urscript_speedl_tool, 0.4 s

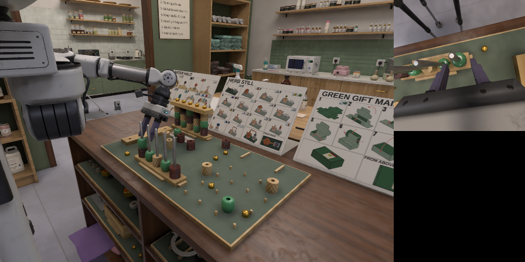R -186 319 779, -36 87 -34, -69 0 72, 48. Base. Camera 431, 0 36 93, 100 -1 0

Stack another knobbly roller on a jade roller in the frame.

speedl(in_tool([-0.166, 0.035, -0.072, 0.11, 0.00, -0.19]), a=5)
rq_move(125)
set_base([0.000, 0.000, 0.000])
